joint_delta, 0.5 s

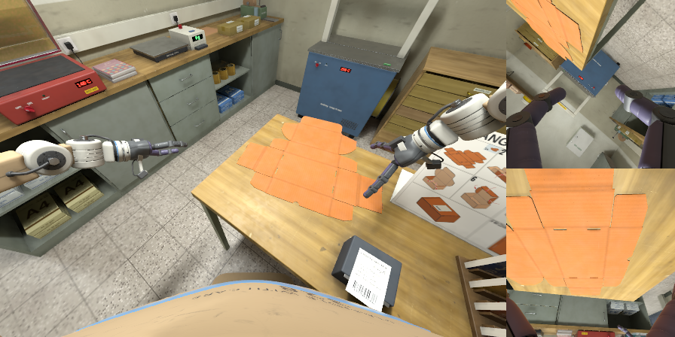R joints 115 61 -123 101 -55 18 -20, 422 -350 1005, 17 34 -93, -89 46 0, 126, tips 0 -102 126, 0 102 129. L joints 64 62 -84 89 -16 17 26, 527 259 994, 54 -69 -47, 29 68 -67, 59, tips 0 38 146, 0 -38 147. Torso joints 568. Base. Head 0 52. Camera 94 -3 1431, 62 0 -79, 0 -100 0

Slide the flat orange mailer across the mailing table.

R501502500504500498501500t500500500i500499500 L500502500501500500500501t500500500i500500500 B515476539
